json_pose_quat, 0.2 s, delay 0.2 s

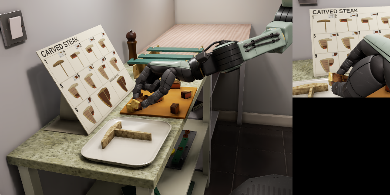R 472 376 89, 50 52 -69, 86 -40 32, 6, tips 19 39 148, 21 73 150, 8 54 76, -14 51 68. Camera 156 1116 437, 35 -85 -39, -93 -35 -7
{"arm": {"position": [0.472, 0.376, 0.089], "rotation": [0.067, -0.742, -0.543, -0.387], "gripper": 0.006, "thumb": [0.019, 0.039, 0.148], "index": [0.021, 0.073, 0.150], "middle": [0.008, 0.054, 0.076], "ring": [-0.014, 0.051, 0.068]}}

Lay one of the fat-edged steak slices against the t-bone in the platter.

{"arm": {"position": [0.484, 0.455, 0.077], "rotation": [0.075, -0.647, -0.650, -0.391], "gripper": 0.000, "thumb": [0.020, 0.045, 0.147], "index": [0.021, 0.067, 0.149], "ring": [-0.013, 0.051, 0.068]}}
